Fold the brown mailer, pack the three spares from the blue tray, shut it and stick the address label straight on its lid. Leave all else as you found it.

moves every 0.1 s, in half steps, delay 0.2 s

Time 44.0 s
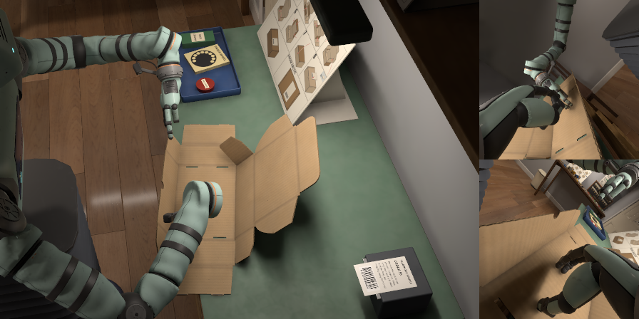C548 R469818487500600500487500599054t512506604i518573605m503573605e441782400 L454792539506596473481528594000t528435580i524408602m505466554e385783597

L525456468516500504500
L533472431516500504500
L533494413518500504500
L529514408518500504500e574502443
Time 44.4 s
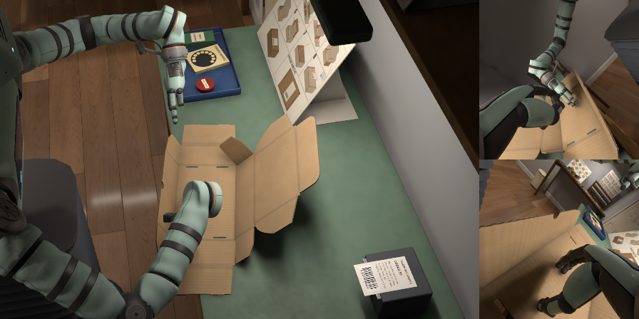C548 R469818488500600500487499599054t512506604i518573605m503572605e441782400 L458781538503599484480516597000t528435580i524408602m505466554e394770601

L527528408516500502500e569512437
Rm500499500 L525532414514500501500e559510438
L514520445
L502504480502500498500
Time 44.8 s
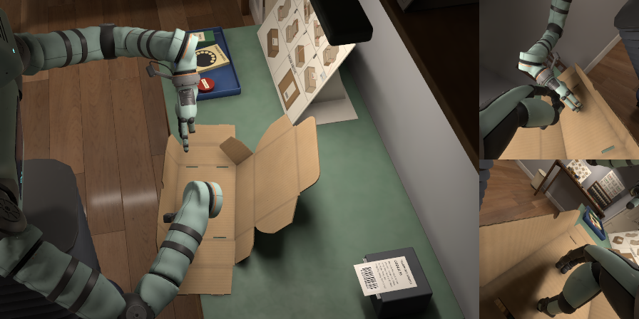C548 R469818487500600501487499599054t512506604i518573605m503573605e441782400 L465785520500600498480502598000t528435580i524408602m505466554e410769590

hold
hold
hold
hold
